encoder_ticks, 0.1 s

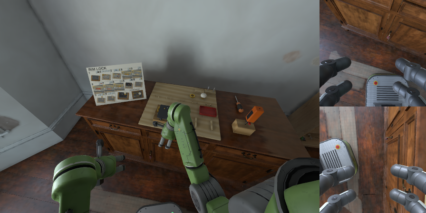R joints -12 -20 59 86 119 163 144, 438 -74 1063, 7 21 -98, 95 -32 0, 45, tips 18 -30 141, 18 31 143, -18 31 142, -18 -31 142. L joints -12 -66 66 134 49 -141 154, 311 171 1151, 42 0 -91, 0 -100 0, 58, tips 18 37 147, 18 -37 147, -18 -37 147, -18 37 147. Torso joints 844. Base. Camera 110 -8 1691, 68 -8 -73, -12 -99 0
1915,1820,2715,3031,3405,3899,3681,45,18,-30,141,18,31,143,-18,31,142,-18,-31,142,1908,1299,2795,3575,2609,444,3798,58,18,37,147,18,-37,147,-18,-37,147,-18,37,147,844,0,0,2048

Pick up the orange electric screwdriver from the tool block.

1914,1821,2715,3030,3404,3899,3681,123,18,-70,147,18,72,147,-18,70,147,-18,-71,148,1909,1300,2794,3575,2609,444,3797,58,18,37,147,18,-37,146,-18,-37,147,-18,38,147,844,0,0,2048
